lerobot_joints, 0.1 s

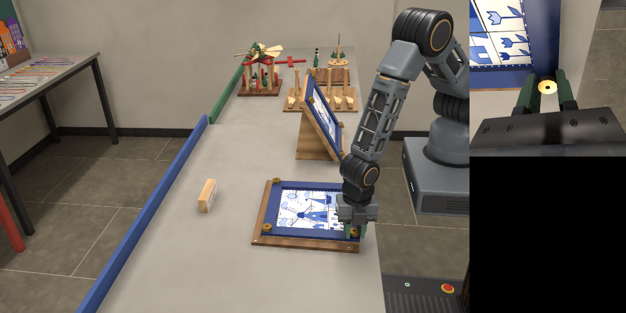R joints -44 37 120 -1 23 -54, 338 264 44, 1 0 -100, -99 -15 -1, 26. Torso joints 577. Base. Camera 406 1129 775, 23 -84 -50, -97 -21 -9
{"j1.pos": -43.6, "j2.pos": 37.2, "j3.pos": 119.8, "j4.pos": -0.9, "j5.pos": 22.5, "j6.pos": -54.3, "grip.pos": 28, "t1.pos": 576.9, "forward.pos": 0.0, "left.pos": 0.0, "turn_left.pos": 0.0}

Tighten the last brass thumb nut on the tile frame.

{"j1.pos": -43.7, "j2.pos": 37.3, "j3.pos": 119.7, "j4.pos": -1.2, "j5.pos": 22.9, "j6.pos": -24.0, "grip.pos": 26, "t1.pos": 576.9, "forward.pos": 0.0, "left.pos": 0.0, "turn_left.pos": 0.0}
